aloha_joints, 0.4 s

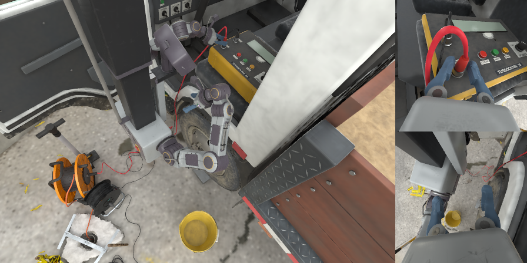R joints 159 49 75 94 -12 -102 141, 185 -135 1221, -32 55 -77, 86 50 0, 72. L joints 144 11 74 47 53 -25 122, 546 64 1254, 80 -44 -40, -47 -88 2, 22. Torso joints 335. Base. Camera -185 -554 1988, 35 33 -88, 79 -61 9
[2.512, 0.187, 1.292, 0.826, 0.925, -0.428, 2.136, 0.31, 2.775, 0.855, 1.311, 1.636, -0.209, -1.777, 2.462, 1.00, 0.335, 0.000, 0.000, 0.000]

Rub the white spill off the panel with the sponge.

[2.551, 0.249, 1.321, 0.917, 0.964, -0.410, 2.149, 0.57, 2.776, 0.856, 1.311, 1.638, -0.210, -1.775, 2.463, 1.00, 0.335, 0.000, 0.000, 0.000]
